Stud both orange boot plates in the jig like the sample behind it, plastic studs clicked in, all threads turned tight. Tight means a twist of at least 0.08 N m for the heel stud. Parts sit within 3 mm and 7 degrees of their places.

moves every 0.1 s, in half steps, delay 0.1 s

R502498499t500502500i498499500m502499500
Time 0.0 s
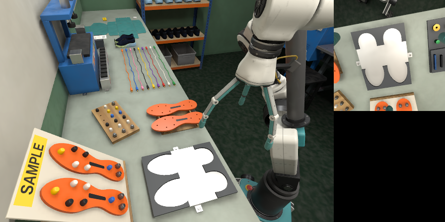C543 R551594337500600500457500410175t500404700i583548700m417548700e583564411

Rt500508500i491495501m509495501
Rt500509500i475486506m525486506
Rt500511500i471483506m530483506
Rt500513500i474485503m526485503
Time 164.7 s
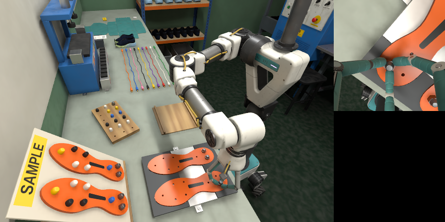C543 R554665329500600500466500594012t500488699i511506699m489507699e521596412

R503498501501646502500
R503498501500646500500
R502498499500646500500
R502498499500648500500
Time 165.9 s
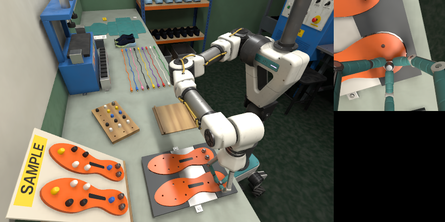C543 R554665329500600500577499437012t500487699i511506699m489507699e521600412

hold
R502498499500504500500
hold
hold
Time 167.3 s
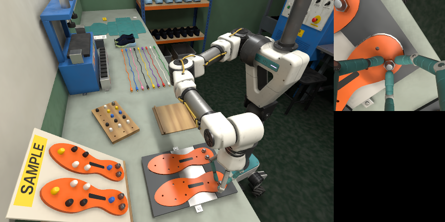C543 R554665329501600500561499421022t500482700i515509700m485508699e521600412

R503498501500496500500
R503498501500472500500m499501500
R503500501500444500500
R503500501500408500500
R503498501500384500500
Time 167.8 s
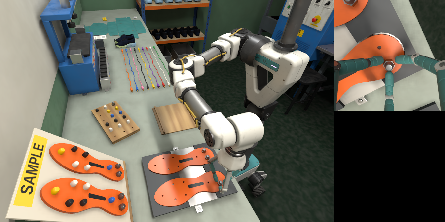C543 R554666329501600500576499435023t500482700i516509700m484509699e521600412

R502498499500368500500
R503498498500362500500
R504498499500360500500
R503498501500360500500
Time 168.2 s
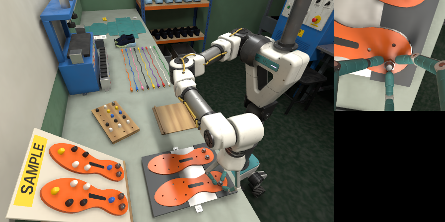C543 R554665329501600500600499506023t500482700i516509700m484509699e521599412

R503498501498360501500
R502498499498362501500
R502498499498362501500
R503498501500360500500
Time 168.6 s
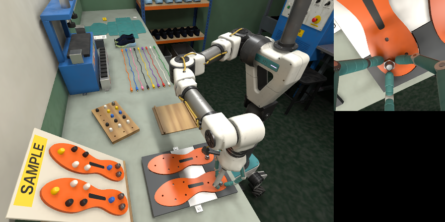C543 R554665329500600500563500578023t500482700i516509700m484509699e521597412

R503498501500360500500
R503498501500360500500
R503500501500360500500
R501500502500360500500
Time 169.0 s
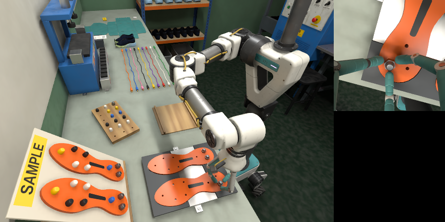C543 R554665329500600500485500599023t500482700i516509700m484509699e521596412

R500500500500360500500
R502498499500362500500
R502498499500362500500
R503498501500362500500
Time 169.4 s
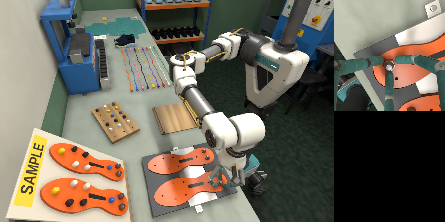C543 R554666329500600500417500555023t500482700i516509700m484509699e521595412

R503498501500360500500
R503498501500360500500
R503498501500360500500
R503498501500360500500
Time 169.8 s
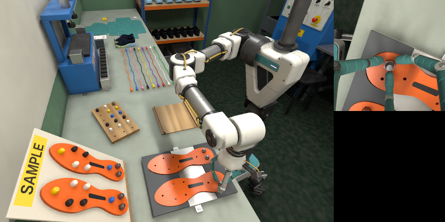C543 R554666329500600500403499476023t500482700i516509700m484509699e521595412

R502498499500360500500
R502498499500368500500
R502498499500408500500
R503498501500452500500
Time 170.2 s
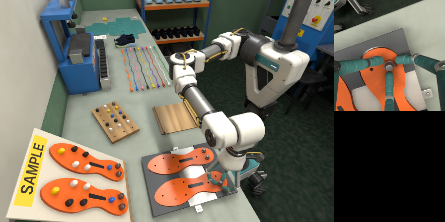C543 R554665329500600499451499413023t500482700i516509700m484509699e520594412

hold
hold
hold
R500498500500500500500t500503500i496498499m502499500
Rt500505500i495497499m507496500
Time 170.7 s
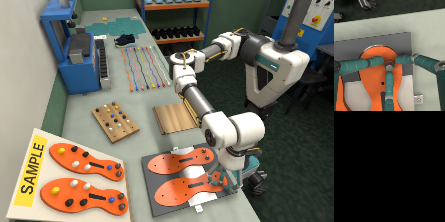C543 R554665329500600499462499408023t500482700i516509700m484509699e520594412

Rt500505500i495497500m504498500
R502498499500508500500t500501500i500501500m504498500
R502498499500548500500t500504498i495498498m504497498e502510499
R502500499500594500500t500509496i488494495m510494495
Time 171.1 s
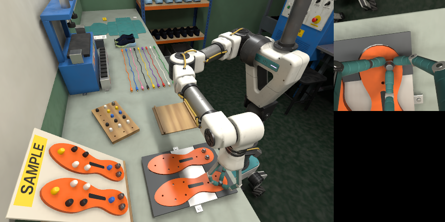C543 R554665329500600499461500408016t500486700i513507700m488507700e520594412

R503500501500630500500t500515495i482490493m516490493
R503498501500642500500
R502498499500646500500
R502498499500646500500
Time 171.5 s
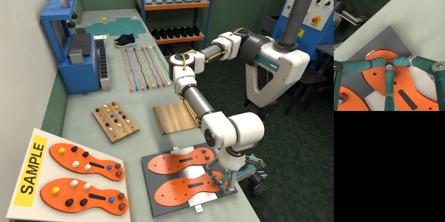C543 R554665329500600499413500450012t500487699i511506699m489507699e520595412

R502498499500646500500
R502498499500646500500
R502498499500646500500
R502498499501646502500
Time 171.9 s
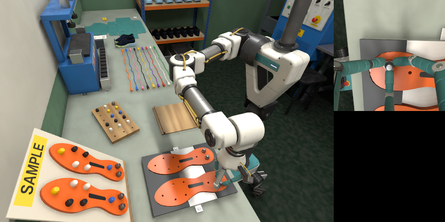C543 R554665329500600500406500534012t500487699i511506699m489506699e520595412

R502498499501646502500
R502498499500646500500
R502498499500648500500e500512500
R500498500500648500500i485489493m516490493
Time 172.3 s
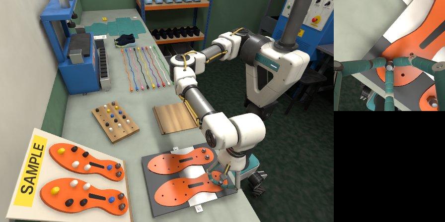C543 R554665329500600500465500594012t500488699i511507699m489507699e521596412

R502500499500646500500
R503498501501646502500
R503498501501646502500
R503498501500646500500
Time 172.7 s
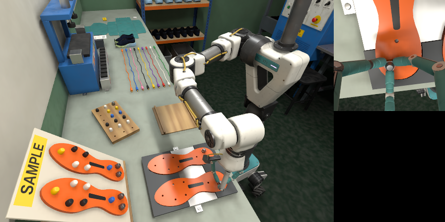C543 R554666329500600500550500587012t500488699i511507699m489507699e521597412

R502500499500646500500
R500498500500646500500
R502498499500646500500
R503498501500646500500e499512503
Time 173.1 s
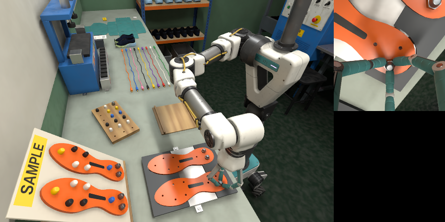C543 R554666329500600500598500518012t500488699i511506699m489507699e521598412

R503500501500646500500
R503500501500638500500t500512496i483490493m514489494
R503498501500598500500
R502498499500552500500
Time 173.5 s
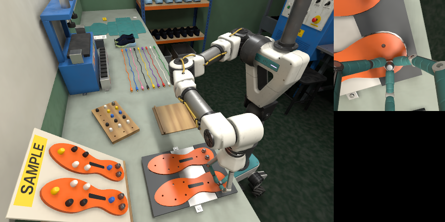C543 R554666329501600500578499437012t500488699i512506699m490507699e521600412

hold
hold
hold
Rt500510497i487492495m511492496
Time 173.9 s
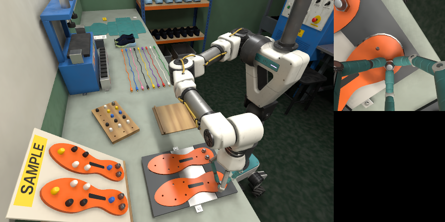C543 R554666329501600500562499421014t500486699i512507699m489507699e521600412

Rt500503499i496497499m504497499
Rt500499500i501500500m499500500
Rt500499500i501501500m499501500
Rt500499500i501501500m498501500
Rt500498500i501501500m498501500
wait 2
Rt500499500m499500500
Ri501501500
R503498501500496500500t500499500m499500500
R503498501500474500500
R503498501500444500500
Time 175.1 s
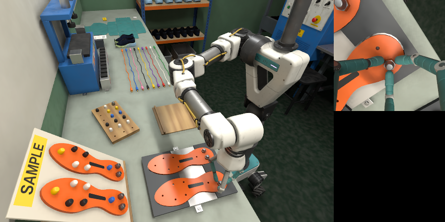C543 R553666329501600500562499422021t500483699i515509700m486508699e521600412

R503498501500408500500m499500500
R503498501500382500500
R502498499500368500500
R502500499500362500500
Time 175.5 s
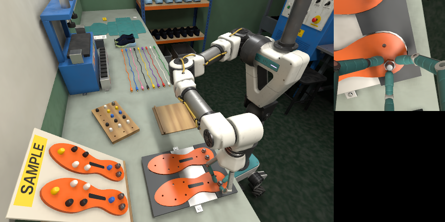C543 R553666329501600500590499457022t500482699i515509700m485508699e521599412

R502500499500362500500
R503500501498360501500
R503498501498360501500
R503498501500360500500
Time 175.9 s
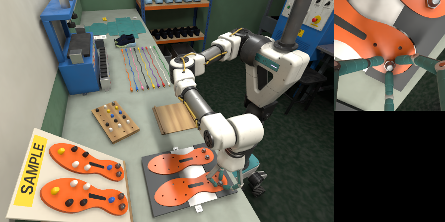C543 R553666329501600501593499537022t500482699i515509700m485508699e521598412

R503498501500362500500
R503498501500362500500
R503498501500360500500
R502498499500360500500
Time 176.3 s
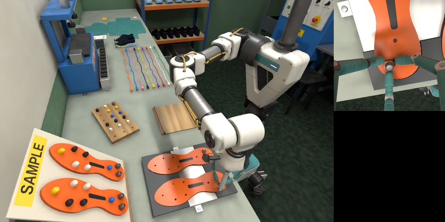C543 R554666329500600501536499593022t500482699i515509699m485508699e521596412

R502498499500360500500
R502498499498360501500
R503498501498360501500
R503498501500362500500
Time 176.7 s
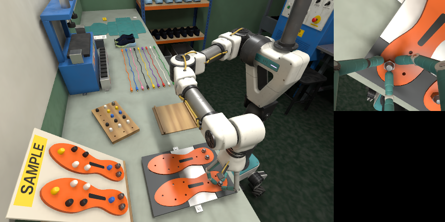C543 R553666329500600501454499589022t500482699i515509699m485508699e521595412

R503498501500362500500
R502500499500362500500e498508504
R501500502500360500500
R503498501500360500500
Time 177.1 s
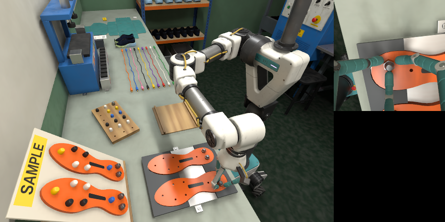C543 R554666329499600500404499527022t500482699i515509699m485508699e520595412

R503498501500360500500
R502498499500360500500
R502498499500360500500
R502498499500368500500
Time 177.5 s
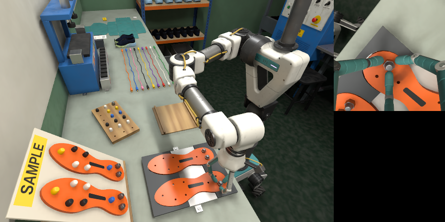C543 R554666329500600499415499447022t500482699i515509699m485508699e520595412

R503498501500408500500
R503498501500452500500
hold
hold
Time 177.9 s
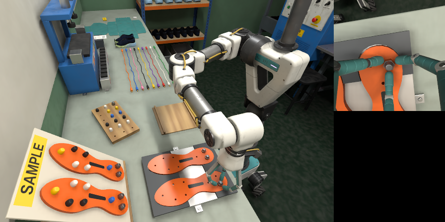C543 R554666329500600499461499408022t500482699i515509699m485508699e520595413

hold
Rt500502500i498499500m502499500
Rt500505500i496497500m504498500
hold
Rt500501500i496498500m504498500
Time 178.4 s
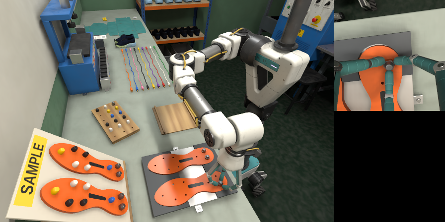C543 R554666329500600499462499407016t500485700i513507700m487507699e520595413

Rt500501500i498499500m501500500
Rt500509497i490494496m509495496
Rt500516494i481489492m518490492
Rt500520492i476486488m523486489
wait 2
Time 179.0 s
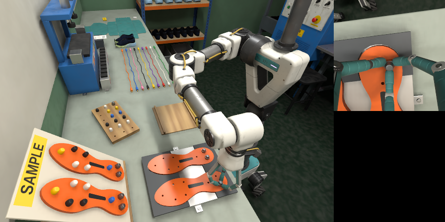C543 R554666329500600499462499407012t500487699i511506699m489506699e520595412

R502498499500506500500
R502498499500544500500
R502498499501588502500
R502498499501620502500
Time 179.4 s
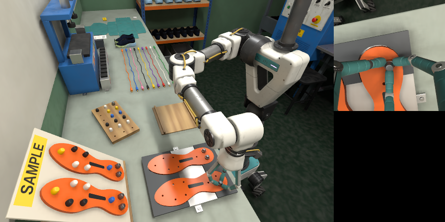C543 R554666329501600499450500413012t500487699i511506699m489506699e520595413

R502498499500632500500
R502498499500634500500
R500498500500636500500
R502498499500636500500
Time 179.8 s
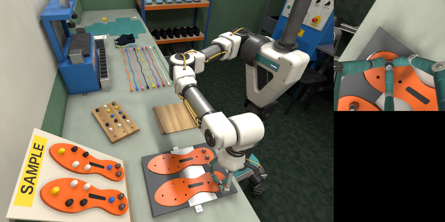C543 R554666329500600500404500473012t500487699i510506699m489506699e520595412

R503498501500636500500e500510500
R503498501500636500500
R502498499500636500500
R502498499501636502500
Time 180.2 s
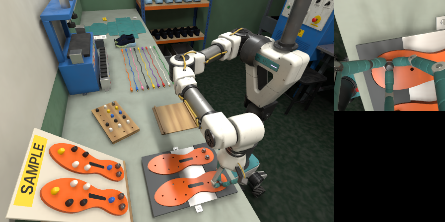C543 R554666329500600500414500551012t500488699i510506699m489506699e520596412

R502498499501634502500
R502498499500634500500
R502498499500636500500
R503498501500636500500
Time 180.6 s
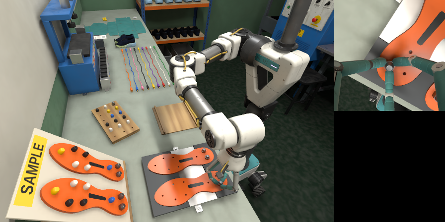C543 R554666329500600500477500597012t500488698i510507699m489506699e521596412

R503500501501632502500
R503500501501606502500
R502498499500578500500
R502498499500556500500
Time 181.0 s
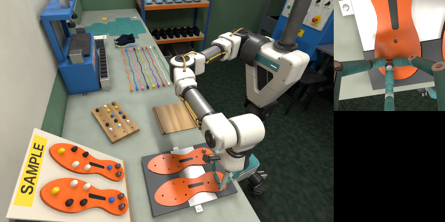C543 R554666329500600501547499588012t500488699i510506699m489506699e521596412

R502498499500548500500
R502498499500546500500e500510500
R502498499500546500500
R503498501500546500500
